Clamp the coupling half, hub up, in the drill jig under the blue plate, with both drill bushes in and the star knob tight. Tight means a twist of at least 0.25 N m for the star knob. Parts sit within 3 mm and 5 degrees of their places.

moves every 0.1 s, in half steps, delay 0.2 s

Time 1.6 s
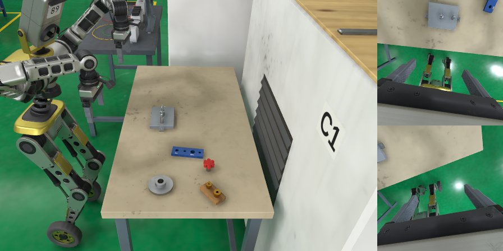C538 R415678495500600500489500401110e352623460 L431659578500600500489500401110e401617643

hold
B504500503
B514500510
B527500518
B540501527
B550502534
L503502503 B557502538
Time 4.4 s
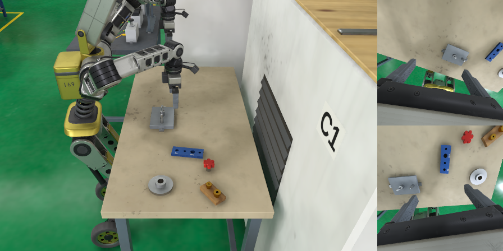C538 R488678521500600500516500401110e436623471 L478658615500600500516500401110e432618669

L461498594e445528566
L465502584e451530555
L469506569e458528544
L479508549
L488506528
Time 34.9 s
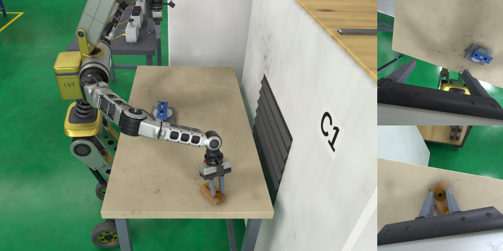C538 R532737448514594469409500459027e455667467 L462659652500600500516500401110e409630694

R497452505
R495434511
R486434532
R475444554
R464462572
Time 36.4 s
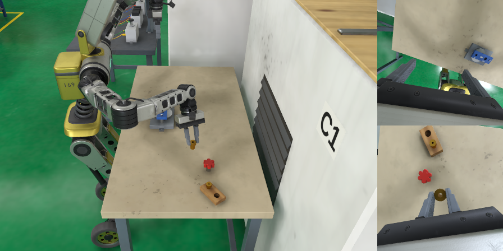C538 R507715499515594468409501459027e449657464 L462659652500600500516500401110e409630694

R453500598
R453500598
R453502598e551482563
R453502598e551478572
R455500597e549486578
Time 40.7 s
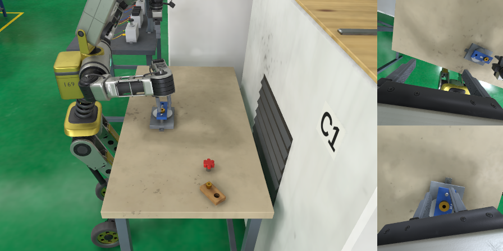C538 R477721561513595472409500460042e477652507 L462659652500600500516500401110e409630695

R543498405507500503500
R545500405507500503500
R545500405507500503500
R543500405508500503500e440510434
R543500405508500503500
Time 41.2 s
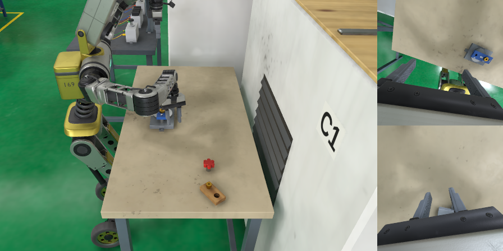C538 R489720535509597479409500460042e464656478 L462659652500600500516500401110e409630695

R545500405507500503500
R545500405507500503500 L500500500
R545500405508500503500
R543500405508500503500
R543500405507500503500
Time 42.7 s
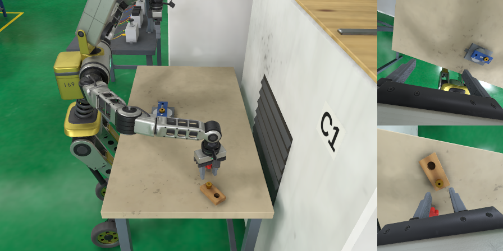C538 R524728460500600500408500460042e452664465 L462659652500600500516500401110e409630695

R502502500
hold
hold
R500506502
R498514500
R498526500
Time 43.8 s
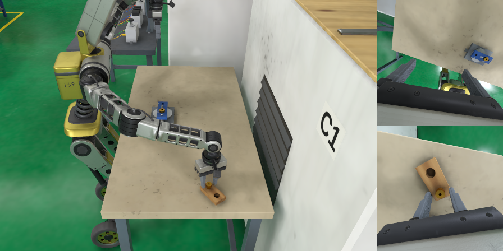C538 R525737459500600500408500460042e454667466 L462659652500600500516500401110e409630694

hold
R500500500500500500460
R500500500500500500460
R500500500500500500475
hold
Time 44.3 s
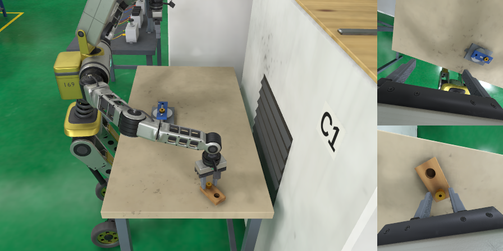C538 R525738459500600500408500460025e454667466 L462659652500600500516500401110e409630694

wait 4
R500490500
R500476500
R498452502
R497434508
R490426526
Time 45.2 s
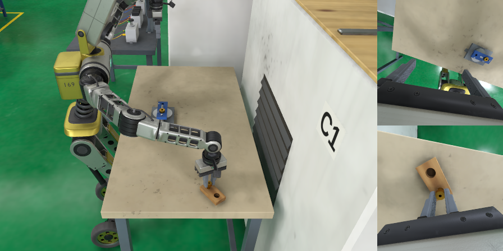C538 R525735459500600500408500460021e454667466 L462659652500600500516500401110e409630694

R482430545
R473448568
R466472586
R463488594
R461496598502500502500e491492495
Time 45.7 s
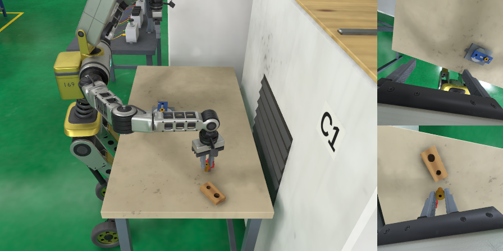C538 R521718469501600499408501460021e448661462 L462659652500600500516500401110e409630694

R461500598e496490499
R461502598
R461502598
R461500598
R459500599
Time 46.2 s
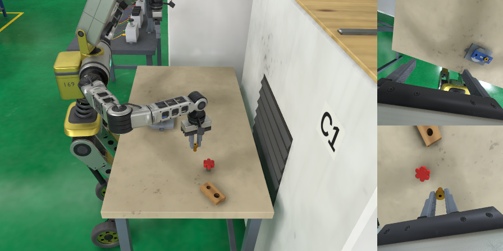C538 R509716498501600500408500460021e447659462 L462659652500600500516500401110e409630695

R461502598
R461500598e537484531
R461500598e540480537
R461500598
R461500596
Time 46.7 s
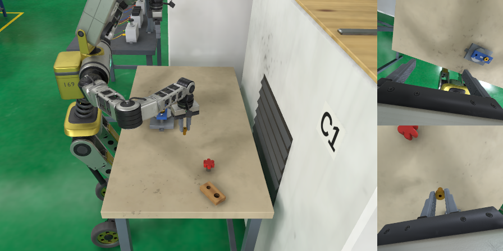C538 R499716523500600500408500460021e454657467 L462659652500600500516500401110e409630695

R463500596
R461500596
R461500598e547482572
R463498598
R461498596
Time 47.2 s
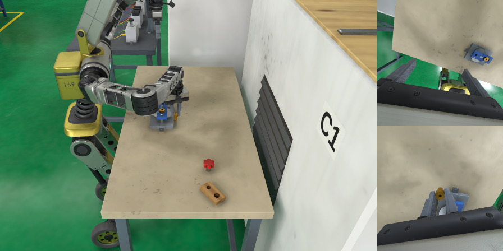C538 R487716553500600500408500460021e469652486 L462659652500600500516500401110e409630695

R461500596
R463500596
R465500592
R469500577e513494579
R476502560e507494562
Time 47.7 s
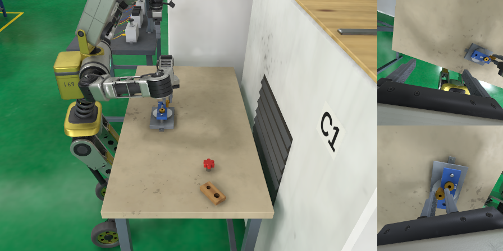C538 R476716580500600500408500460021e478650511 L462659652500600500516500401110e409630695

R487506536500500500500e503498538
R494512517
R497510507
hold
hold
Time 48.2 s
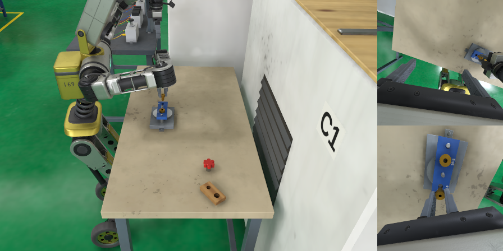C538 R471718591500600500408500460021e479650521 L462659652500600500516500401110e409630695

hold
R502508498
R502518498
R500526498
R500528500
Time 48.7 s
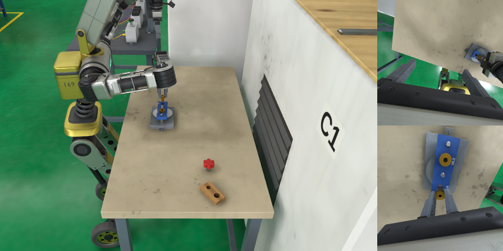C538 R471720591500600500408500460021e479651521 L462659652500600500516500401110e409630695

R500526500
R500524500500500498500
R500522500
R500518500
hold
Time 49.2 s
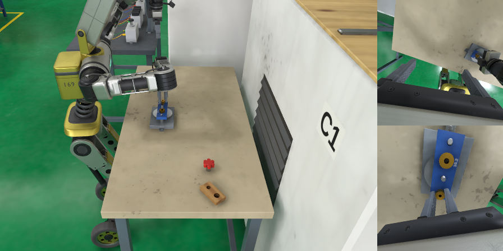C538 R471727591501600500408501460021e480655522 L462659652500600500516500401110e409630695

R500502500
hold
hold
R500502500500500500517
hold
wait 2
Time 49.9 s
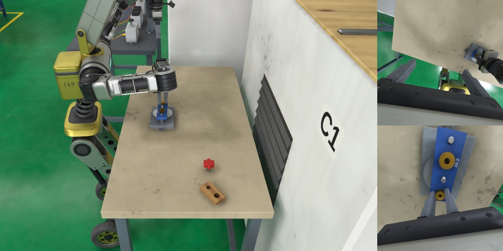C538 R471729591501600500408501460035e480656522 L462659652500600500516500401110e409630695

R500494500
R500482500
R503472495
R507466489500498500500
R514472474500494500503
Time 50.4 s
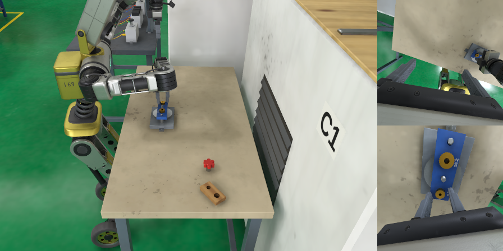C538 R471726591501600500408501460038e480655522 L462659652500600500516500401110e409630695

R525486452500492500500
R537496430500488502503
R544498415500484502500
R549498406500484500504e473498411
R549498404500484500500
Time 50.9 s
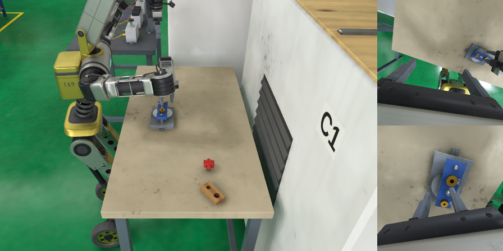C538 R478721578500600500412500453044e478653510 L462659652500600500516500401110e409630695

R549498404498482500504
R551498404498482500500
R551500406500482500503
R551500404500480500500
R551500404498480500504
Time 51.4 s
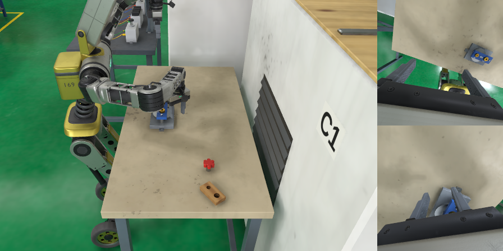C538 R494721549500600500422500437055e467656482 L462659652500600500516500401110e409630694

R551500406498482498500e466502458
R549500406500482498503
R551498404500480500500
R551500404500480500504
R551500406500480500500
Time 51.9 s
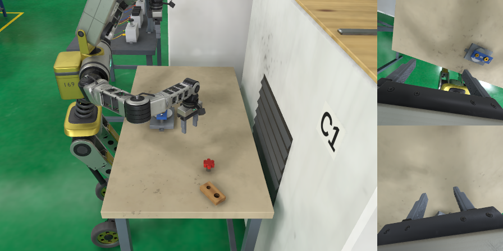C538 R507721525500600500433500426062e459657472 L461659652500600500516500401110e409630695

R549504406498482500503
R549508406498482500500
R546516413500486498500
R540528428500490498500e507508505
R529532447e511508508
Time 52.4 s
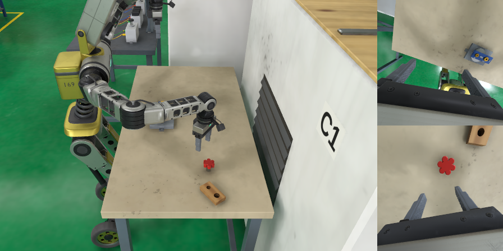C538 R521722498499600500447500415069e456660468 L462659652500600500516500401110e409630695

R518526469e509508507
R508516485e505504503
hold
hold
R500500502
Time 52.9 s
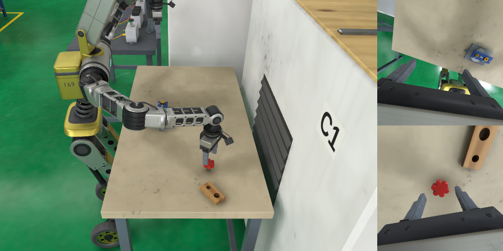C538 R526728488500600500450500413069e457662469 L462659652500600500516500401110e409630695

hold
R500506500
R500514500
R500526500
R498538500
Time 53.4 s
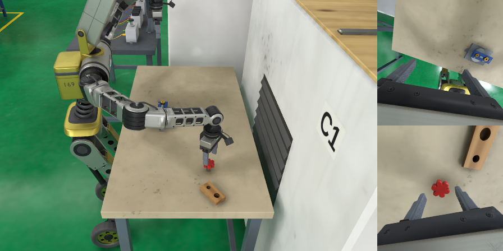C538 R526729488500600500450500413069e457663469 L462659652500600500516500401110e409630695

R498540500
R500532500
R500518500
hold
hold
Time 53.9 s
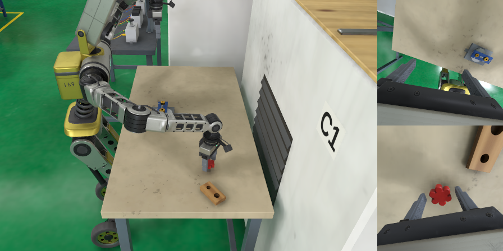C538 R526738488500600500450500413069e458666470 L462659652500600500516500401110e409630695

R500500500500500500460
R500500500500500500460
R500500500500500500460
R500500500500500500490
R500500500500500500490
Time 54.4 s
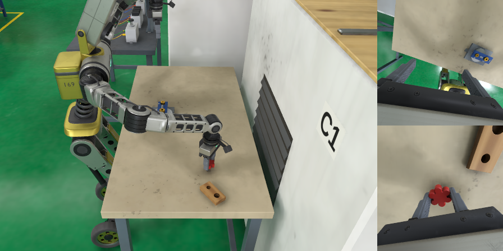C538 R526738488500600500450500413045e458666470 L462659652500600500516500401110e409630695

R500500500500500500490
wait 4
R500490500
R500476500
R499452504500498500500
R493434511500494500500
R482426531500486500500
R471430551500476500500
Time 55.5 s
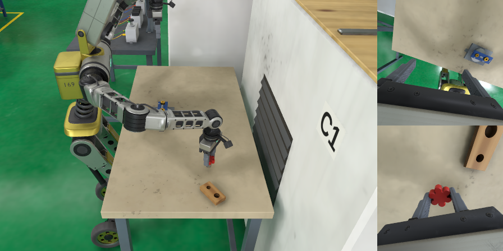C538 R526731489500600500451500413045e458664470 L462659652500600500516500401110e409630695

R461446566500468502500
R454464577500462502500
R452476586500458500500e500486502
R450484588500458500500e505482507
R450488588500458502500
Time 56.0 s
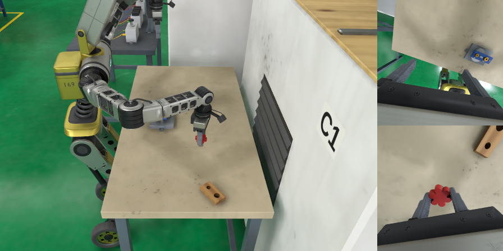C538 R516716505500600500477500403045e455659467 L462659652500600500516500401110e409630695

R450490588500456502500
R450494588500454502500
R450498588502454500500
R450498588502454500500
R450498588500454502500e532486538
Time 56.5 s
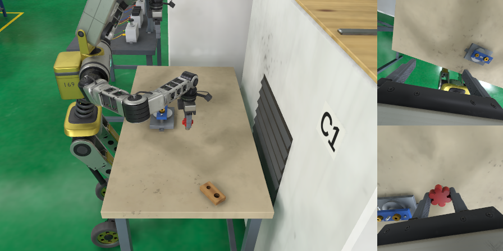C538 R500713532501600500524500403045e460655473 L462659652500600500516500401110e409630694

R450500588500454502500e535484546
R450500588500454500500
R450500588500454500500
R450500588502456500500
R450500588502456502500
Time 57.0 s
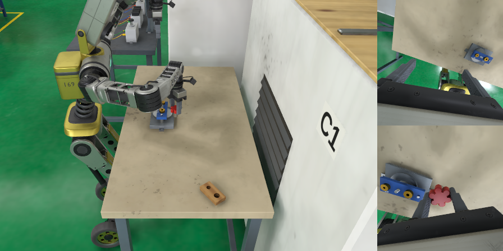C538 R486713557500600499564499423045e470652487 L462659652500600500516500401110e409630695

R450502586500458502500e531490578
R456506575500470500500
R465508564502482500500
R474508544502490500500
R486506526
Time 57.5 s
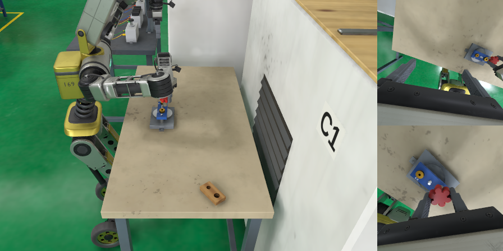C538 R474714577500600500585500447045e476651504 L462659652500600500516500401110e409630695

R493502511
hold
hold
hold
R500508502
R500514502
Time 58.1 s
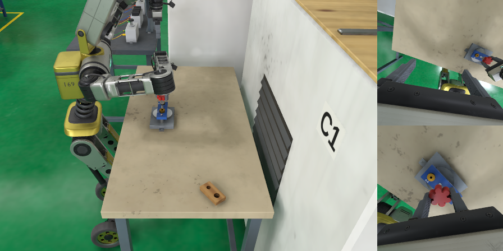C538 R471715582500600500586500449045e478651511 L462659652500600500516500401110e409630695

R500518500
R500520500
R500520500
R500516500
hold
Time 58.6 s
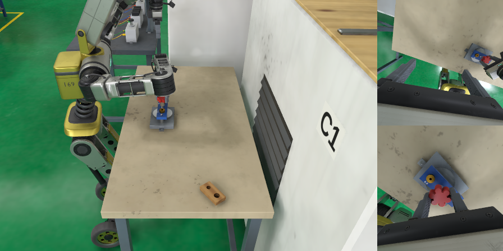C538 R471719582500600500586500449045e479654511 L462659652500600500516500401110e409630695

R502502500500508500500
R502502500500548500500
R502502500500590500500e498490502
R502502500500608500500
R502502500500612500500
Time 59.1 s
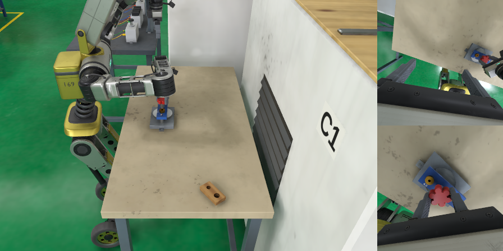C538 R471721582500600500571500430045e479654511 L461659652500600500516500401110e409630695

R502502500500614500500e498488500
R502502502500614500500
R502502502500612500500
R502502502500612500500e498490502
R502502502500614500500
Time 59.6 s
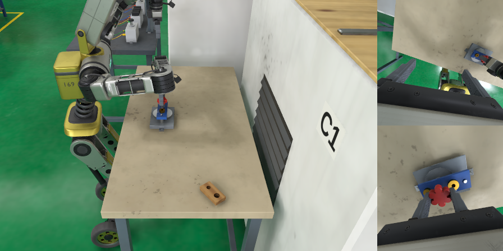C538 R471721582500600500483500401045e478651512 L461659652500600500516500401110e409630695

R502502502500614500500e497486507
R502502502500612500500
R502502502500612500500
R502502502500612500500e497484505
R502502502500614500500
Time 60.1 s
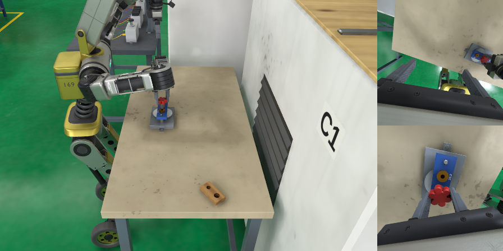C538 R471721582500600500405500468045e477648513 L461659652500600500516500401110e409630695

R502502502500614500500
R502502502500612500500
R502502502500612500500e495482507
R504502501500614500500
R504502501500614500500
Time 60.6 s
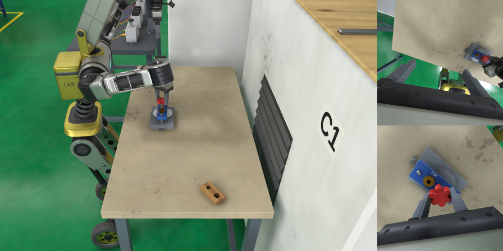C538 R471721582500600500426500568045e477644514 L461659652500600500516500401110e409630695

R504502501500612500500
R504502501500612500500e493478509
R504502501500612500500
R504502501500604500500
R504502501500590500500
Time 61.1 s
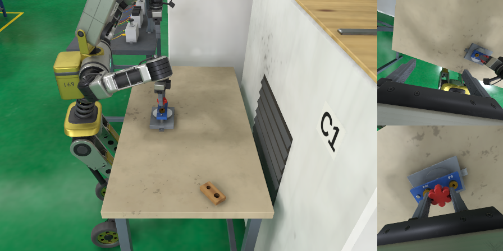C538 R471721582500600500524500597045e475639515 L461659652500600500516500401110e409630695

R504502499500568500500
R504502499500544500500
R504502499500522500500
hold
hold
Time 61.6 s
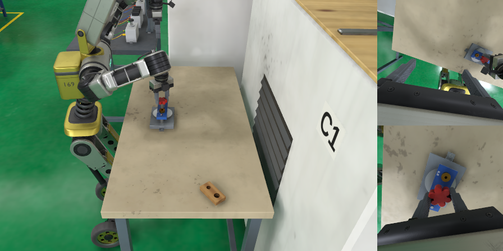C538 R471721582500600500583500556045e473635517 L461659652500600500516500401110e409630695

R504502499500500500517
hold
R502502500
hold
R498500500500492500500
